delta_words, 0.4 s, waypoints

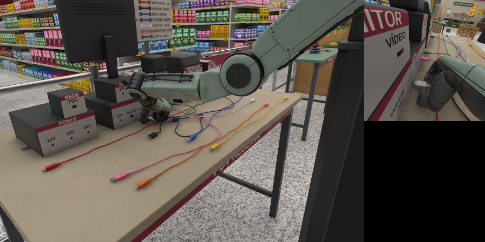R -138 367 928, -32 88 35, 71 -1 70, 12, tips 23 35 128, 23 78 130, 8 52 89, -14 48 80. Base. Camera 365, -1 37 93, 100 3 0

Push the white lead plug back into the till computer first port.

R down 3 tipaway 0 close 5t500504501i501495500m500500500r500500499 B500500500
